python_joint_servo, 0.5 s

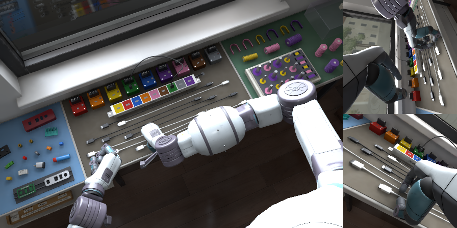R joints 66 25 -98 110 16 -79 96, 535 83 5, 0 6 -100, 100 2 0, 4, tips 24 41 133, 26 76 135, 9 54 93. L joints -8 58 -8 137 21 -35 -23, 512 272 183, 73 21 -66, -40 90 -16, 13, tips 21 -34 154, 23 -82 155, 9 -54 93. Torso joints 557. Base. Camera 148 151 1299, 34 -14 -93, -39 -92 0
right.servo_j([1.158, 0.445, -1.707, 1.911, 0.285, -1.374, 1.679])
right.gripper.move(0.004)
right.move_thumb(0.024, 0.041, 0.133)
right.move_index(0.026, 0.076, 0.135)
right.move_middle(0.009, 0.054, 0.093)
left.servo_j([-0.135, 1.018, -0.141, 2.388, 0.371, -0.607, -0.398])
left.gripper.move(0.013)
left.move_thumb(0.021, -0.034, 0.154)
left.move_index(0.023, -0.082, 0.155)
left.move_middle(0.009, -0.054, 0.093)
torso.move(0.557)
base.move(0.000, 0.000, 0.000)

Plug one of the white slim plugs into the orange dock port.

right.servo_j([1.150, 0.445, -1.709, 1.913, 0.276, -1.374, 1.683])
right.move_thumb(0.025, 0.040, 0.133)
right.move_index(0.026, 0.076, 0.136)
right.move_middle(0.008, 0.054, 0.093)
left.move_thumb(0.022, -0.035, 0.154)
left.move_index(0.023, -0.081, 0.155)
